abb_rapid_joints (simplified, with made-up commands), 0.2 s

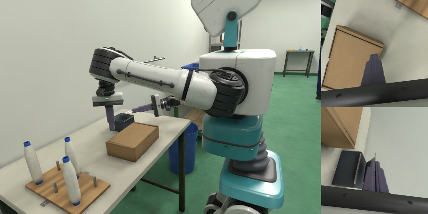R joints 32 50 -52 97 -26 3 -3, 615 -141 129, 76 64 -12, 16 -1 99, 0. L joints 106 16 -115 68 -68 77 -10, 561 108 138, 0 0 -100, 83 56 0, 0. Torso joints 359. Base. Camera -34 701 515, 46 -83 -33, -88 -47 -4
T_ROB_R: MoveAbsJ [31.6,50.1,-52.1,96.8,-26.3,3.1,-2.7], v10, fine, tool0;
T_ROB_R: g_MoveTo 0.2;
T_ROB_L: MoveAbsJ [105.6,15.7,-115.4,68.1,-67.8,77.1,-9.5], v10, fine, tool0;
T_ROB_L: g_MoveTo 0.0;
Set_torso [359.5];
Set_base [0.0,0.0,0.0];

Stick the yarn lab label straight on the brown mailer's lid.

T_ROB_R: MoveAbsJ [31.8,51.9,-55.8,104.5,-26.0,-3.3,-2.3], v300, fine, tool0;
T_ROB_R: g_MoveTo 0.5;
